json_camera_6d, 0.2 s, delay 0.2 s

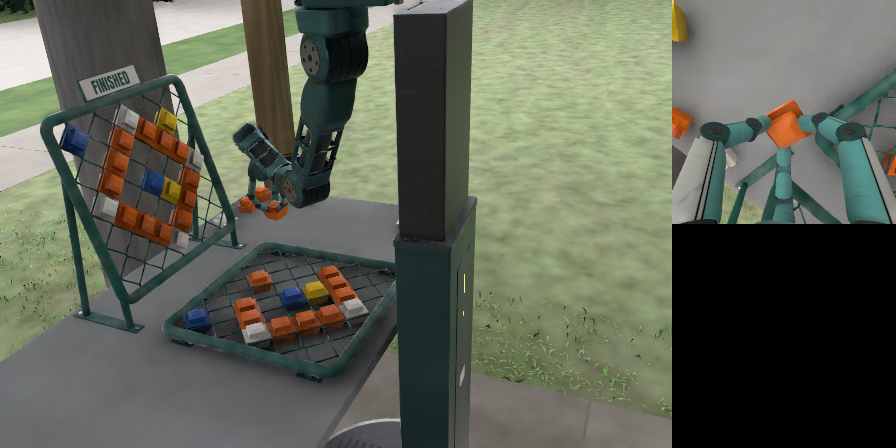R -178 -58 1748, 15 85 51, -16 53 -84, 37, tips 0 -26 152, 23 13 151, -24 14 152. Base. Camera 803, -7 -90 -43
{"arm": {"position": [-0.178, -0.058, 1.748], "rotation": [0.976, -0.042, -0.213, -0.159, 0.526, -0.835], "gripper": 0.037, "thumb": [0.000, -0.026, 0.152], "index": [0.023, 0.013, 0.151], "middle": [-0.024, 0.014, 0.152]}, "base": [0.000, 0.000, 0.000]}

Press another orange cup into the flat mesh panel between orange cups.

{"arm": {"position": [-0.202, -0.018, 1.675], "rotation": [0.989, -0.148, -0.028, 0.054, 0.523, -0.851], "gripper": 0.023, "thumb": [0.000, -0.007, 0.143], "index": [0.000, -0.001, 0.139], "middle": [0.001, -0.002, 0.138]}, "base": [0.000, 0.000, 0.000]}
